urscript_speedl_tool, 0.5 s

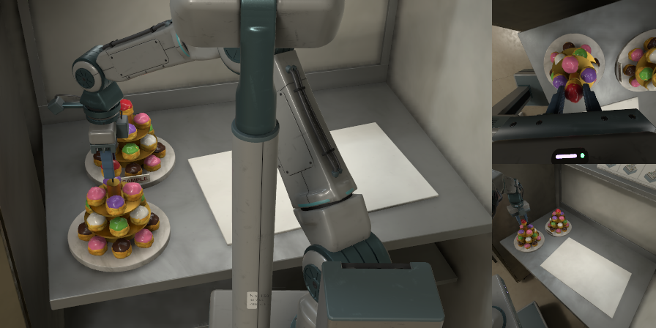R -265 876 1135, 0 100 0, -8 0 100, 32. Camera 1068, 1 61 79, 100 -1 0

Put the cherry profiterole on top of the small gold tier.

speedl(in_tool([0.000, -0.001, 0.041, 0.00, 0.00, 0.00]), a=5)
rq_move(186)
